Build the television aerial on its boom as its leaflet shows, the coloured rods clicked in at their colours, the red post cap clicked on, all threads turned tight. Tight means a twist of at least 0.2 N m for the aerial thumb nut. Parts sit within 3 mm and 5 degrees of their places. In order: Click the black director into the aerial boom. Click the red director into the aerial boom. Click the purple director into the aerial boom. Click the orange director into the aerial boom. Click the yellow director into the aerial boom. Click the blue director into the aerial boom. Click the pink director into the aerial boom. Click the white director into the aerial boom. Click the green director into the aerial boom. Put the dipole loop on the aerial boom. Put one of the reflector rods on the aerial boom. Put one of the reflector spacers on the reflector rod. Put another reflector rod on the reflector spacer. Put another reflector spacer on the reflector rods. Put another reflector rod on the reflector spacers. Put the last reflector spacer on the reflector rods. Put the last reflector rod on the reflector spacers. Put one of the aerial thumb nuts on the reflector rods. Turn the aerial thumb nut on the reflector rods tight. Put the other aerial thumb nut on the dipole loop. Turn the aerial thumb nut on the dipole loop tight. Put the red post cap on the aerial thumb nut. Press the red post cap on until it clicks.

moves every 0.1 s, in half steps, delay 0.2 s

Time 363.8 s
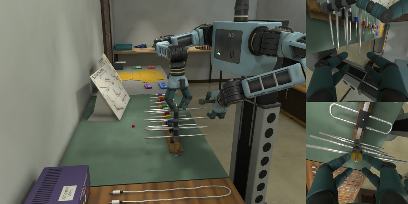C519 R524593499504600492594499535027t519477631i519521631m481520631r481480631e513539580 L560592495488556582492417556046t519532632i519469632m481471631r481529631e635531431

R500470504498488500500 L549434378446452479500i500501500e593506560
R499468506494474497500i500499500 L547434376446452475500e568506548
R499468508488450495500 L547434376448450469500e539504531
R501472510485432491500 L547434376449450465500e523498516
R501472512483416487500 L549438376451448462500e500492500
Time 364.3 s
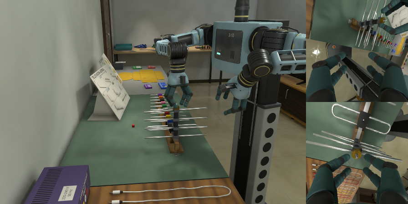C519 R524589499504599491592500540031t519477631i519524631m481522631r481477631e512538581 L568580471475582551464443574050t519533631i519467631m481467631r481533631e658532443

R501474514483410483500 L547442378451448460500
R501474514484406481500 L542454389455450458500
R501474514486406479500 L534466409461456461500
R501476512488406477500 L524484436473466468500
R501480512492406477500 L513496461482478476500
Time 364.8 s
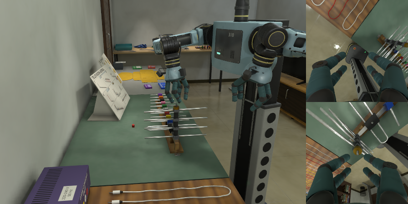C519 R524584501520597487559499581030t519477631i519523631m481523631r481477631e511538585 L577569446486598514430480568050t519533631i519467631m481467631r481533631e659530444

R501484510494414477500 L508502483489488487500
R503488508498426480500
R503494506499444486500
R504498504499462490500 L502500502
R502500504499478494500
